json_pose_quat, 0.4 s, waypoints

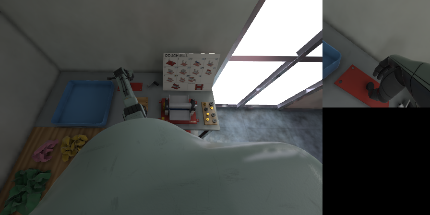R 810 10 862, -1 1 -100, 93 -36 -1, 41, tips 20 26 149, 30 86 150, 8 86 150, -13 48 80. Base. Camera 89 -22 1699, 43 -15 -89, -34 -94 0
{"arm": {"position": [0.810, 0.010, 0.862], "rotation": [0.004, -0.825, -0.565, 0.000], "gripper": 0.041, "thumb": [0.020, 0.026, 0.149], "index": [0.030, 0.086, 0.150], "middle": [0.008, 0.086, 0.150], "ring": [-0.013, 0.048, 0.080]}, "base": [0.000, 0.000, 0.000]}

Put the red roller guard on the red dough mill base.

{"arm": {"position": [0.809, 0.011, 0.831], "rotation": [0.004, -0.822, -0.569, 0.000], "index": [0.030, 0.086, 0.149]}}
